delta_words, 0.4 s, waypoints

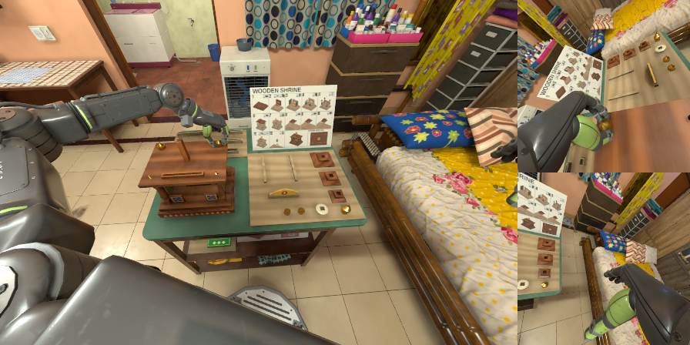R 425 235 192, 0 100 0, 55 0 84, 96, tips 15 -12 123, 21 106 124, 4 106 125, -13 107 122, -28 104 102. L -148 439 509, 0 100 -1, -88 -1 -47, 16, tips 17 -31 124, 23 -62 125, 6 -63 125, -11 -43 56, -22 -42 51. Base. Head 18 50. Camera 1417, 0 77 64, 100 0 0

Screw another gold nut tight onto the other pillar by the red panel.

R right 1 L away 1 cw 37 close 15t497484495i499506498m500508497r500500500l501501501 B500500500
